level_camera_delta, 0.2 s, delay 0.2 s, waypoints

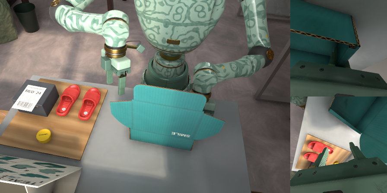R -79 590 538, -4 97 -23, 58 -17 -80, 68. L 208 727 460, -7 90 -42, 98 0 -18, 9. Base. Camera 1557, 3 77 64, 100 -4 0

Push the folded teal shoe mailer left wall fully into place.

R500499500500499501500 L500502500499499501491 B508496500
